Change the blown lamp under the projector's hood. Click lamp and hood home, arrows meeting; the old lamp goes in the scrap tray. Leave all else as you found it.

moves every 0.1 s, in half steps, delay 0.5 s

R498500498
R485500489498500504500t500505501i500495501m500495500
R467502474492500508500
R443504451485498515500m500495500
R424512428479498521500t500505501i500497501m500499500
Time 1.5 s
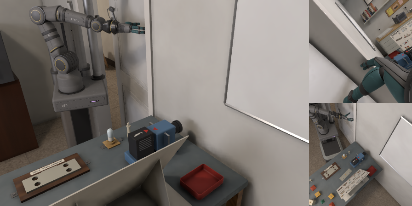C528 R485567577591507540539511409080t513490603i518589604m503590605e355554599

R427526406477498525500t500501500i500499500m500499500
R442538389477498527500
R468550377477498525500
R487558372479498523500t500499500i500501500
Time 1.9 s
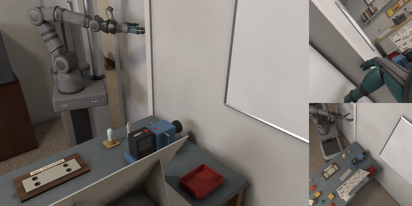C528 R482568575591511540539509408078t513494604i518584605m503585605e353554598

R499562372481498521500i500501500
R505564372483498519500
R505564372483500519500
R505564372483500519500
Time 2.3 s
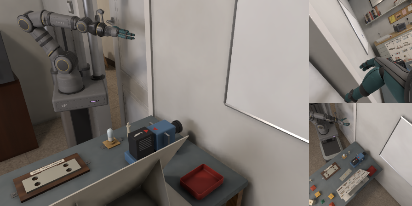C528 R469574557587531539540502408075t513496604i518583605m503584605e343560585

R505562372481500519500
R505562372481500519500
R506562374483500519500
R508562373483502519500e542528426
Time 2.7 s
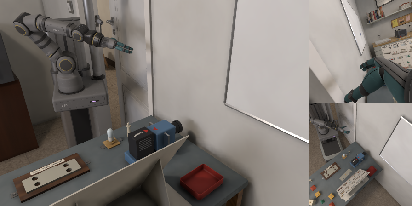C528 R469584538582544537542498409076t513495605i518584605m503584605e345560574

R508562373483502519500e542534428
R505560372481502519500e544538430
R505560372481500519500e547542434
R506560374481500519500
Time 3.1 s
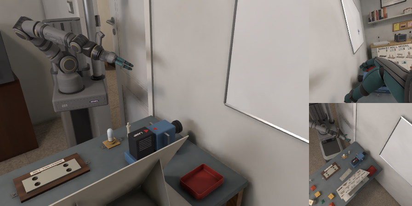C528 R470595516576556533544493410076t513495605i518584605m503584605e351562560

R506562374483500517500
R506560374483500517500
R506560376483500517500
R506558380483500517500
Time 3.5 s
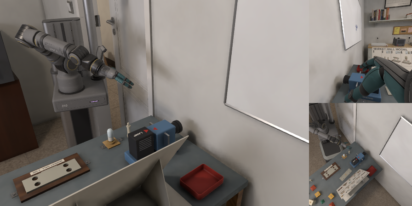C528 R471607494568568527545489412076t513495605i518584605m503584605e358568546

R505550396485502515500
R502538418487502511500
R501522446490502507500
R498512468
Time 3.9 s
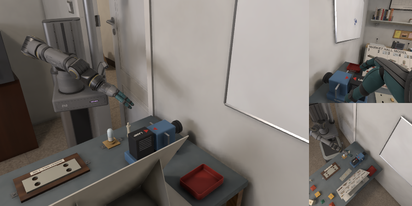C528 R472620470559579519549485414076t513495605i518584605m503584605e370581532

hold
R498500492
hold
hold
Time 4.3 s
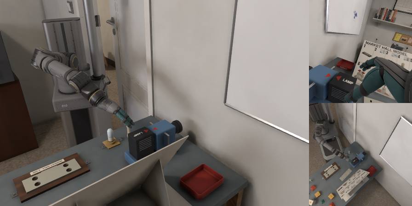C528 R473628455552584513551482416076t513495605i518584605m503584605e379590526

hold
hold
hold
hold
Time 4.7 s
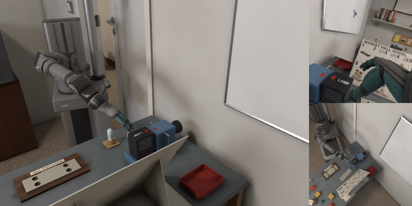C528 R473628453552585512550481416076t513495605i518584605m503584605e380592526

R498498500
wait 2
R498498500
R496498500 B501500501
R492498500500502500500 B502500503
R488498501 B503500504
R482498499500504500500 B504499506
R478498499 B505499508
R472500499500504500500 B506499509
R470500500500504500500 B507499511
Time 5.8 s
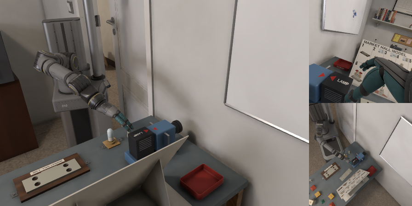C528 R473628453552585512550481416076t513495605i518584605m503584605e380592526

R466500500500506500500 B508499513
R462498500500506500500 B509499514
R458498500500508500500 B510499515
R452498498500508500500 B511499517
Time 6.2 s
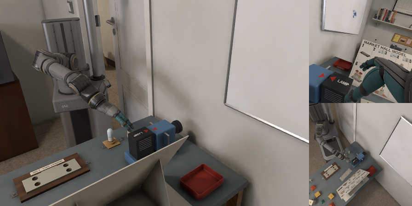C528 R473628453552585512550481416076t513495605i518584605m503584605e379590524

R448500499500508500500 B511499518
R446500499502510500500 B512499519
R444500501502510500500 B513498520
R442500499500510502500 B514498521
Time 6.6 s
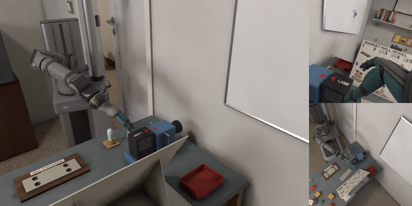C528 R473628453552585512550481416076t513495605i518584605m503584605e378587522

R438500499500510500500 B515498522
R436498499500512500500 B515499523
R434500499500512500500 B515498524
R432498501500512500500 B515498524
